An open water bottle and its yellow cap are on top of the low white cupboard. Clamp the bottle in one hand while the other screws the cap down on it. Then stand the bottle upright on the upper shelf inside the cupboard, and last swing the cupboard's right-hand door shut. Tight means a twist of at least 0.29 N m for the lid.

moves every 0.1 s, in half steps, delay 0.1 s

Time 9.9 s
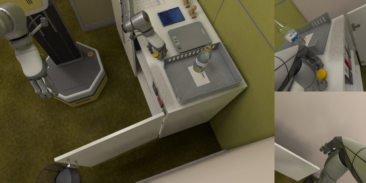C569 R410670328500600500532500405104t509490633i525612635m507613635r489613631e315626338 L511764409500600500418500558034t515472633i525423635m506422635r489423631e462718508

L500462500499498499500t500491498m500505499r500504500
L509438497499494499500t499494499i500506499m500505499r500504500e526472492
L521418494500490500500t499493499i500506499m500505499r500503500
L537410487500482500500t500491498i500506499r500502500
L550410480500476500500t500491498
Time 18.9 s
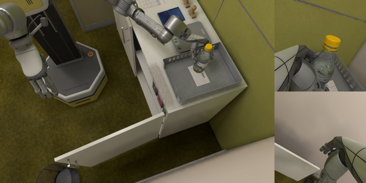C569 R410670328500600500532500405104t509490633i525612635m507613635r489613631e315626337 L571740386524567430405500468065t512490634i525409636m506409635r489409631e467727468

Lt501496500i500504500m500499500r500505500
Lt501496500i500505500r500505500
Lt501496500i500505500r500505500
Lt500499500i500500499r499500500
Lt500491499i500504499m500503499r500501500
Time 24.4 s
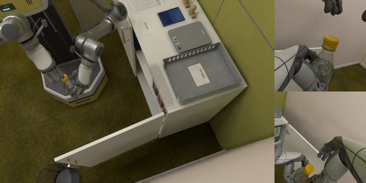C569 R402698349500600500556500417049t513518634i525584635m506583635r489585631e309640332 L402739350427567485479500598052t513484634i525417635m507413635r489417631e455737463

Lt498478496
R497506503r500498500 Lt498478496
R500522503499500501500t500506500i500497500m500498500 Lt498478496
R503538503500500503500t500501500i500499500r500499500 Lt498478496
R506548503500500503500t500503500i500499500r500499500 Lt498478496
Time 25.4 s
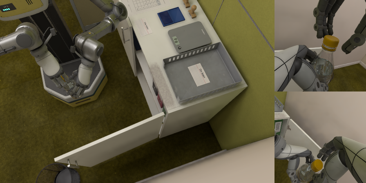C569 R403711350497600500556502417045t514520634i525581635m506581635r489582631e312647332 L402739350427567485479500598052t513484634i525417635m507413635r489417631e455737463

Lt497478496
Rt500503500i500497500m500497500r500496500 Lt497478496
Rt501504500i500496500m500495500r500495500 Lt497478496
R496498501t501504500i500496500m500495500r500495500 Lt497478496
Rt501504500i500496500m500495500r500495500 Lt497478496
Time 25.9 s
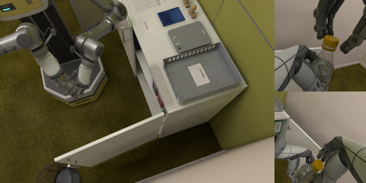C569 R403711350497600500556502417039t514523634i525578635m506578635r489578631e312647332 L402739350427567485479500598052t513484634i525417635m507413635r489417631e455737463

Rt501504500i500496500m500495500r500495500 Lt497478496
Ri500496500m500495500r500495500 Lt497478496
Rt501504500i500496500m500495500r500495500 Lt497478496
Ri500496500m500495500r500495500 Lt497478496
Rt501504500i500496500m500495500r500495500 Lt497478496
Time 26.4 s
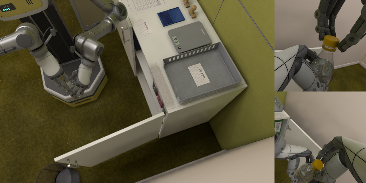C569 R403711350497600500556501417027t515528634i525573635m506570635r489571631e312647332 L402739350427567485479500598052t513484634i525417635m507413635r489417631e455737463

Rt500499500i500501500m500499500r500496500 Lt497478496
Rt501513496i499494498m500497498 Lt497478496
Rt503526492i499487496m500494497 Lt497478496
Rt502526492i499486496m500493497 Lt497478496
Rt502523493i498486496m500492497r500499500 Lt497478496
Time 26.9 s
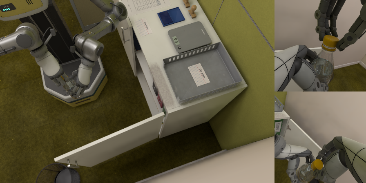C569 R403711350497600500556501417023t515531633i525572635m506569635r489566631e312647332 L402739350427567485479500598052t513484634i525417635m507413635r489417631e455737463

Rt502523493i498484496m500491497 Lt497478496
Rt502523493r500499500 Lt497478496
Rt502523492 Lt497478496
Rt502523492 Lt497478496
Rt502523492 Lt497478496
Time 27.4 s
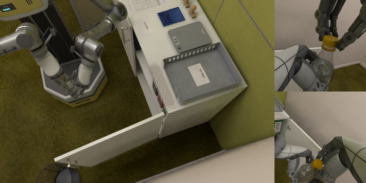C569 R403711350497600500556501417022t515531634i526571636m507568635r489565631e312647332 L402739350427567485479500598052t513484634i525417635m507413635r489417631e455737463

R497498503499512499500t502523492 L497496500500498500500t497478496
R497498503499536499500t502523492i497485495 L499496501500492500500t497478496
R497498503499560501500t502525491i497484494e553510516 L497496503500488500500t497478496
R497498506499578501500t502524491e575496528 L498496504500484500500t497478496
R497500506497588500500t503528490i498482494m499490496e582462538 L497496503499482499500t497478496
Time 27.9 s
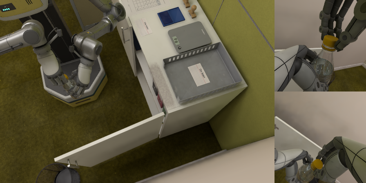C569 R403711350498600500529501404022t515531634i525572635m507568635r489565631e318648334 L402739350428567480473499596052t513484634i525417635m507413635r489417631e453739464

R497500506496590501500t503531488i498480493e587438550 L496496504499482499500t497478496i498511499
R497496506497592503500t503533487i498479493m500489496e583430557 L496494504500482500500t497478496m501506499
R497496506499592501500t503533487e579440561 L496494504500482500500t497478496
R497498503497592500500t503532487e572456559 L497496503500482500500t496478496
R499498501497590500500t503532486m499489495e563468556 L496496501500482500500t496478496m500506499
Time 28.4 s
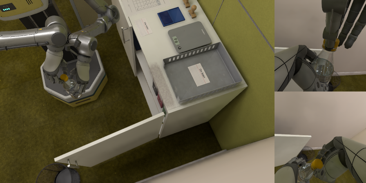C569 R403712351498600500450499413022t516532634i526572635m507568635r489565631e338634346 L402739350433567469457499590053t513484634i524417636m507413635r489417631e443745466

R500498503497590500500t503532487e556486549 L496496501500482500500t496478496
R500498503497590500500t503532487i496478492e543508534 L494496503500482500500t496478496
R500498503497590500500t503531487e535524522 L496496504501482499500t496478496i500512498
R500498500499590499500t503532487 L497498503501482499500t496478496
R500498500499590499500t503532487 L496498501500482500500t496478496
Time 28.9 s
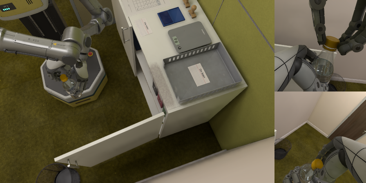C569 R403712351497600499403497478021t516532633i525572635m506568635r489565631e351631357 L402739350439567458443499582052t513484634i525417636m507413635r489417631e432750467

R497500500499590499500t503532487e499548487 L494498503500482500500t496478496i499511498
R499500501499588499500t503532487 L494498503500482500500t496478496r500503500
R499498501499588499500t503532487 L496496504500482500500t496478496
R497498500499590499500t503532487 L496496504500482500500t496478496
R496498498499590499500t502532487 L497498503501482499500t496478496
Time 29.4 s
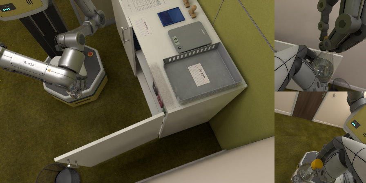C569 R404712351497600499417498555021t516532634i525572635m506568635r489565631e350642353 L402739350446567449430499572052t513484634i525417635m507413635r489416631e421754467

R496498498499590499500t502532487 L496498501501482499500t496478496e466506493
R497498500499590499500t502532487 L494498503500480500500t496478496e478504494
R497498500499590499500t502532487 L496496504500480500500t496478496r500504499e483502494
R497498500497590497500t502532487 L497496503500482500500t496478496e486502491
R496496498497590497500t502531487 L497496503501482501500t496478496e489502488
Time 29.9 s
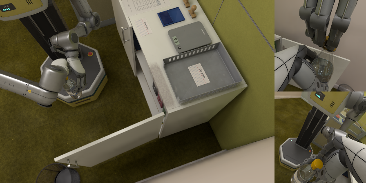C569 R404712350496600500484500599021t516532634i525572635m506568635r489565631e335646342 L402739350456568441419499559052t513484634i525417635m507413635r489417631e413756467

R494498500497590497500t502532487 L494498503500482500500t496478496e491502487
R494498500497584497500t502532487 L496496501500484500500t496478496e492502488
R496496501497572497500t502532487 L497496503500486500500t496478496e496500487
R496496501497550497500t502532487 L498496504500488500500t496479496r500504500
R497498503500524497500t502531487m500492497 Lt496478496e500500492
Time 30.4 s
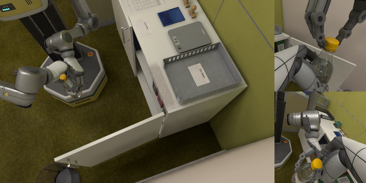C569 R404712349496600500553502585020t516533633i525572635m506565634r489565631e315641334 L402739349464568435412498547052t513483634i525418635m507413635r490415631e411756465

Rt501531487i497477492m500495498 Lt496479496i499509499
Rt501531487 Lt496479496r500505499
Rt501531487 Lt496479496
Rt500516495i497488496m500497499 Lt496479496
Rt500499500i499500500m500500501 Lt496478496
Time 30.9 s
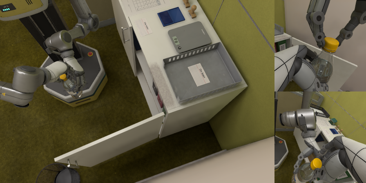C569 R404712349497600501557501582019t516533633i527572636m506564634r489565631e312641333 L402739349465568435411498546051t513483634i525418636m507413635r490415631e411756465

R497496503i499500500m500501500r500501500 L499496501t496478496
Rt500499500i499500500 Lt496478496
Ri499500500m500501500r500502500 Lt496478496
Rt500499500i500501500m500501500r500502500 Lt496478496
Rt499495500i500504500m500506500r500506500 Lt496478496
